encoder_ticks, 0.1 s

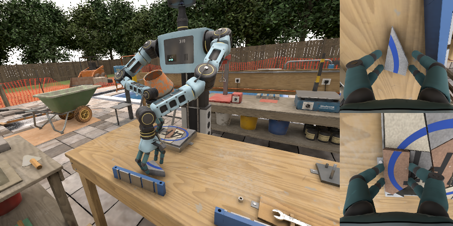R joints 41 40 -92 117 40 -79 -12, 280 -105 53, 1 0 -100, -8 100 0, 44, tips 18 -30 130, 19 30 131, -19 32 131, -19 -32 131. L joints 54 6 -71 39 -124 71 25, 550 98 40, 0 0 -100, 99 -16 0, 61, tips 18 39 131, 19 -37 131, -19 -37 131, -19 36 131. Torso joints 839. Base. Camera 943 489 458, -77 -54 -33, -55 83 -7
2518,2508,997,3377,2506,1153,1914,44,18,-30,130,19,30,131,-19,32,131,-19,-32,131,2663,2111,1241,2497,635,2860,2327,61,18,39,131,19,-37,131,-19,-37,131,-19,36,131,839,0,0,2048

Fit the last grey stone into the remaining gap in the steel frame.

2528,2508,986,3376,2508,1159,1919,45,18,-32,130,19,32,131,-19,34,131,-19,-34,131,2661,2090,1241,2452,636,2840,2309,44,18,30,131,19,-28,131,-19,-28,131,-19,27,131,839,0,0,2048
